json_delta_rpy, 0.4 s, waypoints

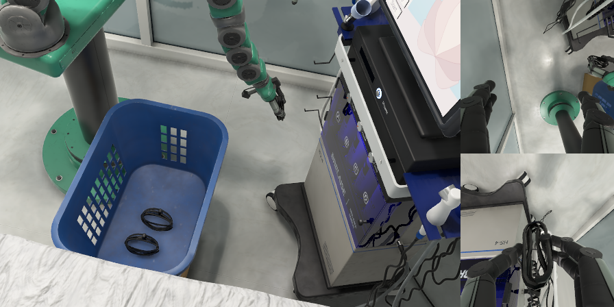R 687 104 537, 48 24 -85, -46 89 -1, 34, tips 0 -29 145, 12 25 146, -12 20 145. L 618 383 804, 0 0 -100, 7 -100 0, 126, tips 0 75 145, 12 -74 147, -12 -74 147. Camera 876 -955 1779, -18 54 -82, 92 39 5

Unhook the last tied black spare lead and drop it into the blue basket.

{"right": {"position": {"x": -62.7, "y": -89.7, "z": 103.2}, "rotation": {"roll": -5.5, "pitch": 9.6, "yaw": -3.0}, "grip": 0.15, "thumb": {"thumb_x": 0.0, "thumb_y": 7.1, "thumb_z": -1.5}, "index": {"index_x": 0.0, "index_y": -9.0, "index_z": -2.3}, "middle": {"middle_x": 0.0, "middle_y": -1.6, "middle_z": -0.9}}, "left": {"position": {"x": -0.1, "y": -0.1, "z": 0.0}, "rotation": {"roll": 0.1, "pitch": 0.0, "yaw": 0.0}}}
